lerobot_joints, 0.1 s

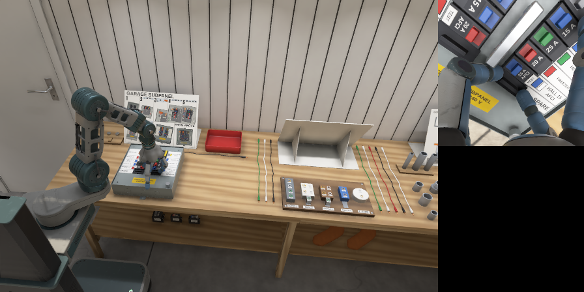R joints 53 -17 9 135 1 33 58, 389 -305 886, 3 -4 -100, -7 -100 4, 33, tips 0 -28 157, 110 0 149, 0 24 156, -112 0 148. Torso joints 595. Base. Camera -635 -696 1939, 76 6 -65, 9 -100 1
{"j1.pos": 53.0, "j2.pos": -16.8, "j3.pos": 9.2, "j4.pos": 135.3, "j5.pos": 0.8, "j6.pos": 32.6, "j7.pos": 57.7, "grip.pos": 20, "thumb_x.pos": 0.0, "thumb_y.pos": -27.5, "thumb_z.pos": 157.0, "index_x.pos": 110.0, "index_y.pos": 0.0, "index_z.pos": 149.0, "middle_x.pos": 0.0, "middle_y.pos": 24.3, "middle_z.pos": 155.9, "ring_x.pos": -112.4, "ring_y.pos": 0.0, "ring_z.pos": 147.7, "t1.pos": 595.0, "forward.pos": 0.0, "left.pos": 0.0, "turn_left.pos": 0.0}

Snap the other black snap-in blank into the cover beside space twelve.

{"j1.pos": 53.4, "j2.pos": -16.5, "j3.pos": 10.4, "j4.pos": 134.8, "j5.pos": 0.1, "j6.pos": 32.3, "j7.pos": 57.3, "grip.pos": 18, "thumb_x.pos": 0.0, "thumb_y.pos": -25.2, "thumb_z.pos": 156.3, "index_x.pos": 111.0, "index_y.pos": 0.0, "index_z.pos": 148.0, "middle_x.pos": 0.0, "middle_y.pos": 23.9, "middle_z.pos": 155.8, "ring_x.pos": -113.4, "ring_y.pos": 0.0, "ring_z.pos": 146.7, "t1.pos": 595.0, "forward.pos": 0.0, "left.pos": 0.0, "turn_left.pos": 0.0}
